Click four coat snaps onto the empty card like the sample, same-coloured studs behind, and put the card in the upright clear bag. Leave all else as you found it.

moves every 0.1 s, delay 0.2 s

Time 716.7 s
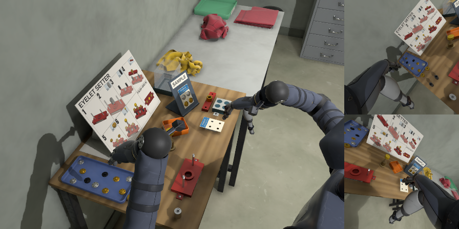C542 R557705460500600500427500568096t515488623i521606624m504606625r487607622l472604602e635698479 L470682389500600500573500432096t515512623i521394624m504394625r487393622l472396602e477692319

hold
B500500497
B501500491
B502500481
B503500471
R501500501 L501500502 B504500461
R502500501 B505500453
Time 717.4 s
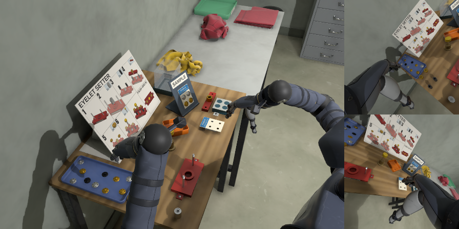C542 R561705463500600500429500571096t515488623i521606624m504606625r487607622l472604602e638698478 L471682395500600500571500429096t515512623i521394624m504394625r487393622l472396602e476692323

B505500446
B506500439
L501499501 B507500433
B507499428
B508499424
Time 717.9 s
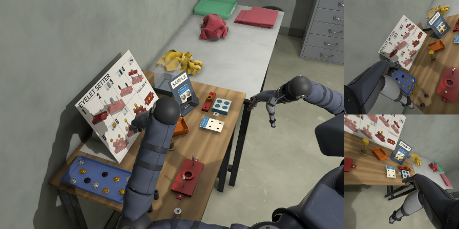C542 R584705472500600500445500583096t515488623i521606624m504606625r487607622l472604602e661698473 L482682423500600500555500417096t515512623i521394624m504394625r487393622l472396602e473692350

R501500500 L501500500 B508499421
B508499420
B508499419
B508499419
B508499421
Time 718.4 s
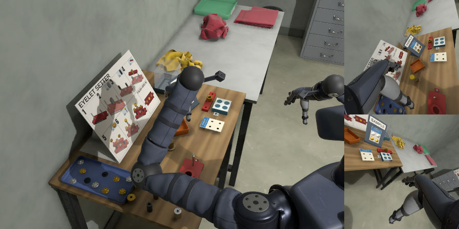C542 R619705478500600500471500596096t515488623i521606624m504606625r487607622l472604602e693698456 L508682461500600500529500404096t515512623i521394624m504394625r487393622l472396602e477692392

B508499424
B507499428
B507499433
B506500439
L499500499 B505500446
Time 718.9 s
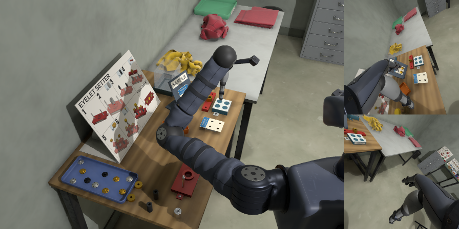C542 R654705473500600500500500600096t515488623i521606624m504606625r487607622l472604602e719698430 L543682489500600499500499400096t515512623i521394624m504394625r487393622l472396602e494692432

B505500453
B504500461
R499500500 B503500470
B502500480
L498499499 B501500489
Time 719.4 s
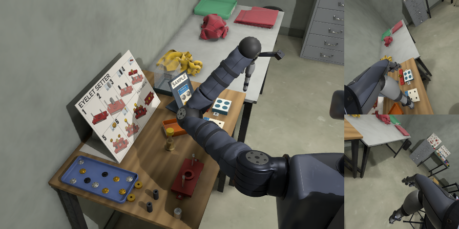C542 R675705465500600500518500598096t515488623i521606624m504606625r487607622l472604602e732698410 L568682500500600500482500402096t515512623i521394624m504394625r487393622l472396602e511692455

R498499501 B503500497
B511500500
L499501501 B522500501
B533500501
B544500501
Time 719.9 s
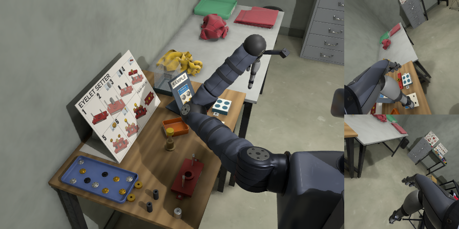C542 R678704465500600500521500598096t515488623i521606624m504606625r487607622l472604602e734698408 L572681503500600500479500402096t515512623i521394624m504394625r487393622l472396602e516692461

B553500501
B559500501
B563500501
B565500501
B565500501
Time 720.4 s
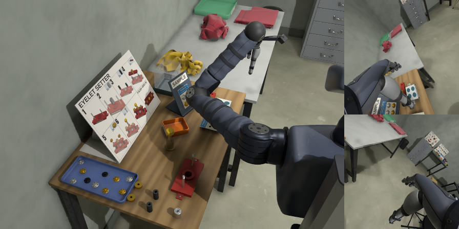C542 R684705493500600500521500598096t515488623i521606624m504606625r487607622l472604602e739698432 L578682530500600500479500402096t515512623i521394624m504394625r487393622l472396602e521692485

B563500500
R500500499 B558500500
L500499499 B551500500
B543500500
B534500500
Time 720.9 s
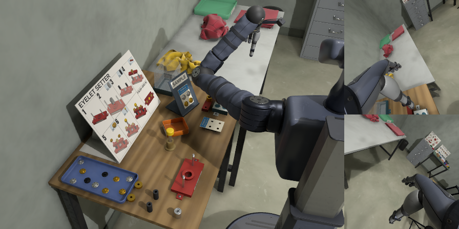C542 R691705526500600500520500598096t515488623i521606624m504606625r487607622l472604602e746698465 L585682564500600499480499402096t515512623i521394624m504394625r487393622l472396602e527692518

B522500500
B510500500
B502500503
B500500510
B502500520
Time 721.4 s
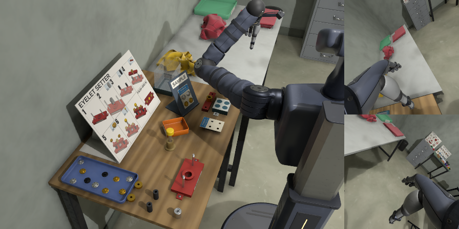C542 R693705539500600499520501598096t515488623i521606624m504606625r487607622l472604602e749698481 L587682577500600499480499402096t515512623i521394624m504394625r487393622l472396602e531692534

B503500530
R499501503 B504500539
L498500500 B504500547
R498499499 L498499498 B505500555
B506500562
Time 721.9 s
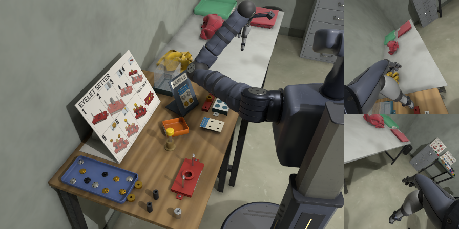C542 R682705547500600500510500599096t515488623i521606624m504606625r487607622l472604602e745698493 L573682573500600500490500401096t515512623i521394624m504394625r487393622l472396602e523692527

B507500567
L499501501 B507500572
B508501576
L499499498 B508501580
B508501581
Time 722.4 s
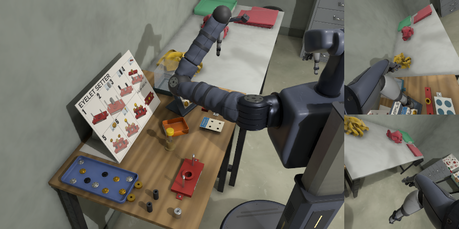C542 R652705562500600500485500599096t515488623i521606624m504606625r487607622l472604602e727698523 L540682560500600500515500401096t515512623i521394624m504394625r487393622l472396602e504692504

B508501582
B508501582
B508501580
B508501577
B508501574
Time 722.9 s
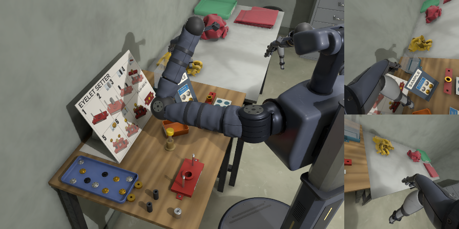C542 R612705569500600500456500590096t515488623i521606624m504606625r487607622l472604602e695698556 L505682533500600500544500410096t515512623i521394624m504394625r487393622l472396602e488692469

B507501569
B506500563
L501500500 B505500557
B505500550
B504500542
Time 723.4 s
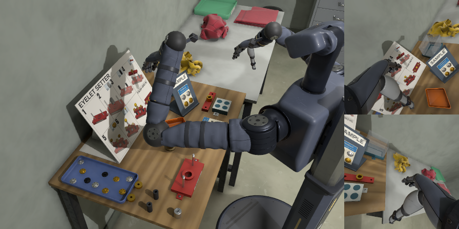C542 R577705566500600500434500575096t515488623i521606624m504606625r487607622l472604602e660698575 L484682504500600500566500425096t515512623i521394624m504394625r487393622l472396602e483692436

B503500534
L501499501 B503500525
R502499500 L501499501 B502500515
R502500501 L501500502 B501500506
hold
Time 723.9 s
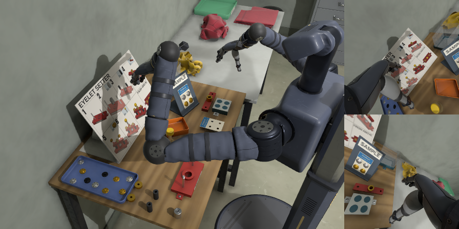C542 R561705561500600500425500566096t515488623i521606624m504606625r487607622l472604602e639698581 L476682487500600500575500434096t515512623i521394624m504394625r487393622l472396602e485692417

hold
hold
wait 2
Li499500500m500507500r500502500
Li497500500m500533494r500520501l501508504
Li495500500m501556473r501552487l503537506
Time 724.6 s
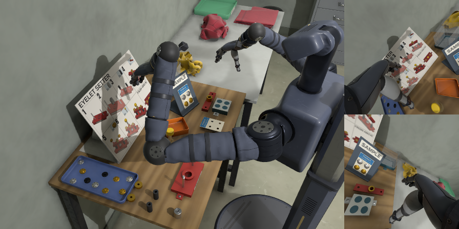C542 R560705560500600500424500566096t515488623i521606624m504606625r487607622l472604602e637698581 L476682486500600500576500435096t515512623i521394624m504394625r487393622l472396602e485692416

Li495500500m502552456r502563458l507561486
Lm502530460r502544447l507556457
Lm501509477r502516459l505529452
Lm500502492r501502485l501505470
Lm500501494r500500498l500499493
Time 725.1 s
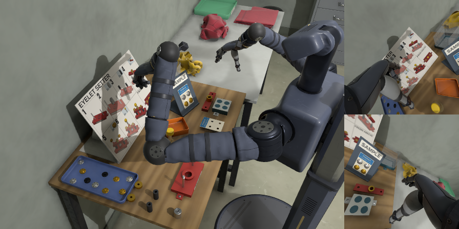C542 R560705561500600500425500566096t515488623i521606624m504606625r487607622l472604602e638698581 L476682487500600500576500434072t515512623i516395624m506455586r489459585l478456591e485692417

Lr500500498l500500498
Ri499500500m500493500r500499500 Lr500499497
Ri497500500m500467494r500480501l501492504 Lm500500499
Ri495500500m501444473r501448487l503463506 Lr500500498l500499499
Ri495500500m502448456r502436457l507439486
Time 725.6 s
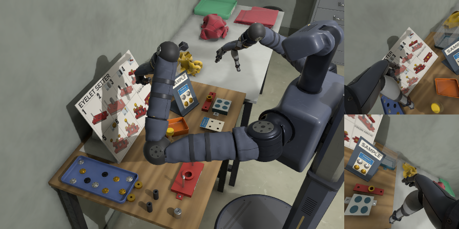C542 R560705561500600500425500566096t515488623i521606624m504606625r487607622l472604602e638698581 L476682487500600500576500434072t515512623i515395624m506457575r490460569l479462561e485692417

Rm502470459r502456447l507444457
Rm501491477r502484459l505471452
Rm501498493r501498485l501495470
Rm500499495r500500498l500501493
R501500501500499500500t500504501i500491502r500500497l500501497 L499501499t500496501i500509502
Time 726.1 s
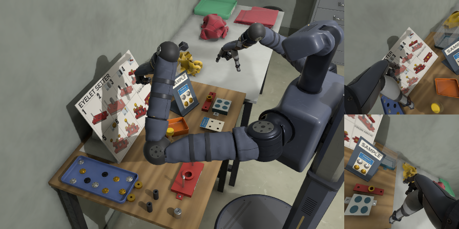C542 R560705561500600500425500566072t515488623i515605624m506545582r489540577l480539579e638698581 L476682487500600500576500434072t515512623i515395624m506457574r490460566l478461560e485692417

R504501503500496500500e514495501 L495507492t500488501i500517499e500501484
R509502507500492500500t500505501e528490502 L490514483t500489501i500516497e502500466
R514504511500488500500t500506502i500496501m500500499e539493499 L484522473t500488499i500512491e504498447
R518505514500484500500t500519503i500483502m500500497r500500498l500500498 L480528466t500490494i501512484e510495437
R520505515500483500500t500504501i500497500m500500499r500500499l501500500 L478531463t500488487i501511486e516498437
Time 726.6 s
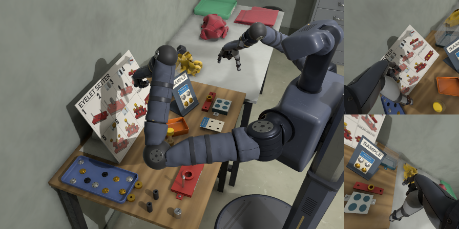C542 R561705562500600500422500562064t515491624i515597626m506543575r490540567l479539560e643696582 L474684484500600500576500435058t515505624i515408625m506457574r490460566l478461560e485692409

R520505516500483500500t500516502i500485501m500500498r500501498l500500499e541499491 L478531464t500488484i501510491
R519505516500482500500t501526499i502476498m500500497r500500497l500500498e538499490 L478531464t501489487i501509498
R519506516499482500500t500495499i500504499m500500501r500500501l500500501 L478531464t501487493i500505500
R519505516500483501500t500503499i500500499m500501500r500500499l501500500 L478530464i500504500
R519505515500483501500t500484498i499519499m500500503r500500502l500500502 L478531464t500495499i501507498m500500499r500500499l500500499
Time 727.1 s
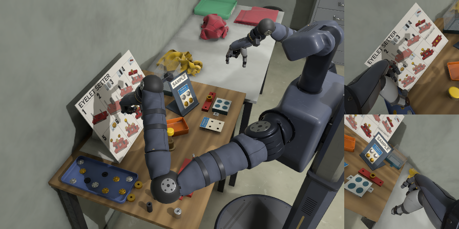C542 R572709570501600500406501533035t515511627i516579627m506543572r490540564l478539558e666695578 L462702464500600500576499434028t516485609i517427607m506457574r490460566l478461560e494692379

R519505515500483500500t500488498i500514499r500500501l500500501 L478531464t500502500i500502500m500499500r500501500l501500500
R519506516500483500500 L478532465t500501500r500501500
R519506517500482500500i500507499 L479535468t500499500i500500501m500500501r500500501
R519506516500482500500 L482539471t501491497i502509496m500500498r500499498l500500498
R519505516500483500500 L486542476t501498500i500499500m500501500r500499500l499500500
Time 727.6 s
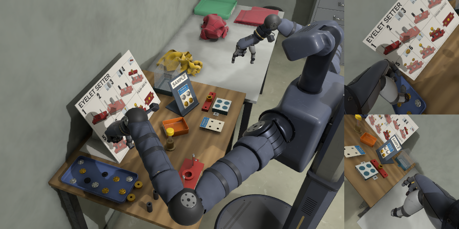C542 R582711579500600500400500501054t515500625i515595626m506543574r490540566l478539559e681689572 L450719445500600500576500434018t517478606i517432607m506456574r490460566l479461560e506683359

R518505516500483500500 L489543481l500500501
R516505514500484500500 L492538487m500500501r500500501l500500501
R514505511500487499500 L495530492
R511503508501491499500 L498521497
R507502505501494500500 L500513499
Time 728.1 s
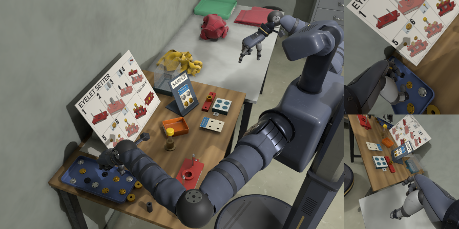C542 R592714587499600500405499470057t515497625i515596625m506543574r490540566l478539559e685686570 L443740433500600500576500435015t517474606i517432607m506457574r490460566l479461560e510678356

R503501503500497500500 L500507500
L500503500
hold
hold
hold
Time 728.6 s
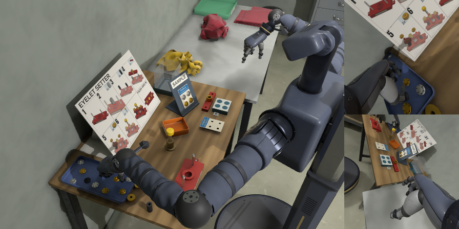C542 R595715590500600500408500460057t515497625i515596625m506543574r490540566l478539559e685687570 L442747432500600500576500435016t518475606i517431608m506457574r490460566l478461560e510680356

hold
L499507501
L499514502
L499515501
L500511500
R501500500 L500507500
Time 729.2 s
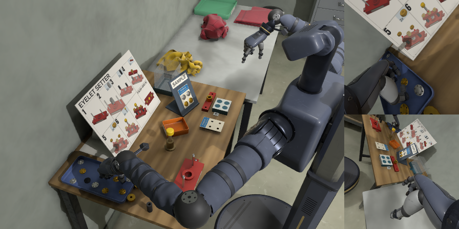C542 R595715590500600500408500460057t515497625i515596625m506543574r490540566l478539559e685687570 L442751432500600500576500435016t518475606i517431608m506457574r490460566l478461560e509681357

L500503500
hold
hold
Lt500495500i500504501
hold
Li500504501
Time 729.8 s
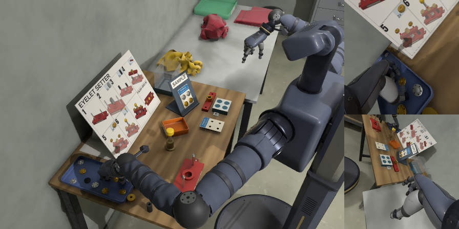C542 R595715590500600500408500460057t515497625i515596625m506543574r490540566l478539559e685687570 L442753432500600500576500435016t518475606i517432607m506457574r490460566l478461560e509682357

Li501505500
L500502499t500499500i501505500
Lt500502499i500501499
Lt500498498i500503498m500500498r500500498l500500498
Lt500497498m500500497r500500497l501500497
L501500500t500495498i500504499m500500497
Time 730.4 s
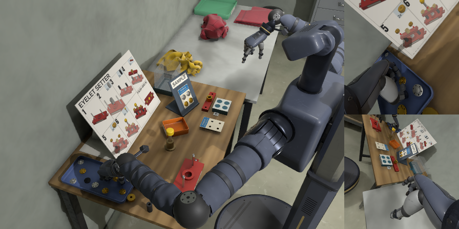C542 R595715590500600500408500461057t515497625i515596625m506543574r490540566l478539559e685687570 L442753432500600500576500435010t517472606i518437607m506457574r490460566l478461560e509682357

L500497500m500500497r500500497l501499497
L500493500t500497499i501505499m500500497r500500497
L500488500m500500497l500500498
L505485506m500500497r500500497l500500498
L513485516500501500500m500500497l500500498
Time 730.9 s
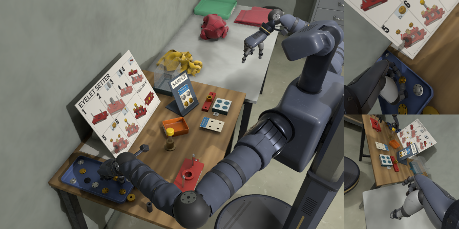C542 R595715590500600500408500460057t515497625i515596625m506543574r490540566l478539559e685687570 L442751432500600500576500435009t518471606i518436608m506457569r490460561l479460555e509682357

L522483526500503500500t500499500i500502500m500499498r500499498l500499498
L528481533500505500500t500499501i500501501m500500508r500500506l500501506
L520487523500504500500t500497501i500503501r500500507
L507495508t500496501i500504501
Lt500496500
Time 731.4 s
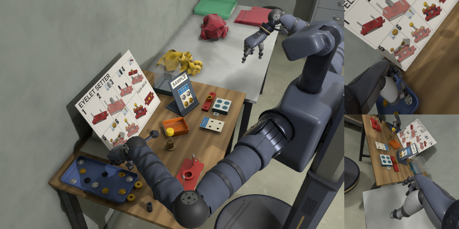C542 R595715590500600500408500460057t515497625i515596625m506543574r490540566l478539559e685687570 L452742444500600500572500431003t518467606i519441607m506457570r490460562l479461556e508682357

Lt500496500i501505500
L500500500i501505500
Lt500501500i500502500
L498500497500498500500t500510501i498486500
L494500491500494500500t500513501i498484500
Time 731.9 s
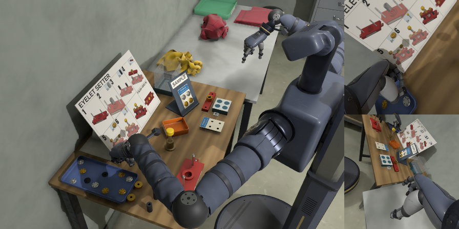C542 R595715590500600500408500460057t515497625i515596625m506543574r490540566l478539559e685687570 L452742444500600500572500431000t518462606i519448608m506457574r490460566l479461560e508683358

L489500484500489500500i498486500
L485499479500486500500t499505499
L483499477500484500500
L483500476500483500500
L483501476500483500500
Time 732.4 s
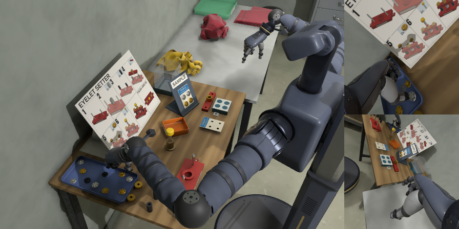C542 R595715590500600500408500460057t515497625i515596625m506543574r490540566l478539559e685687570 L447742437500600500583500444016t517475607i517432608m506457574r490460566l479461560e509680356

L483501476500484500500
L483502476500484500500
L484503476499484500500
L486504480499486500500
L489505486500489501500
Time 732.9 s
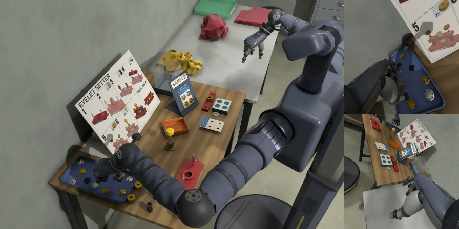C542 R595715590500600500408500460057t515497625i515596625m506543574r490540566l478539559e685687570 L438742425500600501595500469016t517475606i517431608m506457574r490460566l479461560e511677355

L494508492500493501500
L498510496
L500508499
L500505500
hold
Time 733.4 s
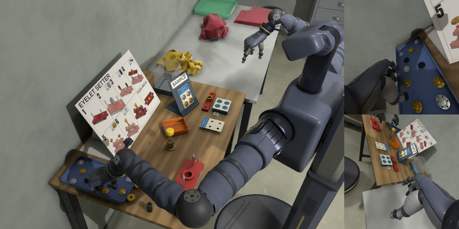C542 R595715590500600500408500460057t515497625i515596625m506543574r490540566l478539559e685687570 L434746418500600500599500486016t517475606i517431608m506457574r490460566l479461560e510678356

hold
L501501500
L501507501
L500513501
L500514501
L500510500
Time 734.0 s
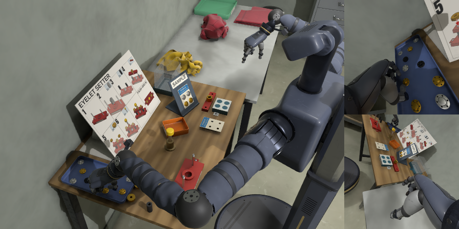C542 R595715590500600500408500460057t515497625i515596625m506543574r490540566l478539559e685687570 L434748418500600500599500486016t517475606i517431608m506457574r490460566l479461560e510679356

L500506499
L500504499
hold
hold
Lt501496500i501504500
